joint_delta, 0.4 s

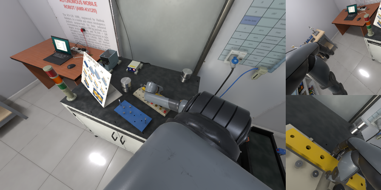R joints -6 42 -14 82 2 -75 105, 420 -565 30, 0 -2 -100, 4 -100 2, 39, tips 17 19 123, 26 74 125, 6 74 125, -13 40 60. L joints -1 93 49 120 98 -98 32, 429 391 634, 0 0 -100, -100 0 0, 96, tips 17 13 122, 29 -106 123, 6 -107 125, -18 -107 121. Torso joints 886. Base. Head -47 51. Camera 102 -56 755, 43 -46 -78, -73 -68 0

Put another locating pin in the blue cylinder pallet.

R506506507482510514488485t501515497i499492499m500492498r500502497 L500501500501500500501500 E500500
